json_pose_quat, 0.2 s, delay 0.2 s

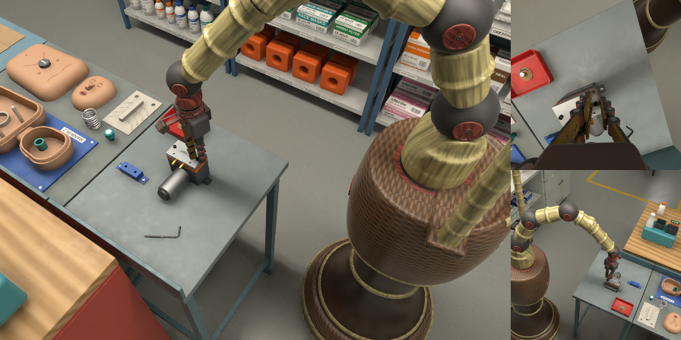R 621 130 114, 0 0 -100, -86 51 0, 16. Base. Camera 198 716 1017, 23 -54 -81, -92 -39 -1
{"arm": {"position": [0.621, 0.130, 0.114], "rotation": [0.000, 0.496, -0.869, 0.001], "gripper": 0.016}, "base": [0.000, 0.000, 0.000]}

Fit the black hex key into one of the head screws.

{"arm": {"position": [0.631, 0.184, 0.137], "rotation": [-0.001, 0.719, -0.695, 0.003]}}
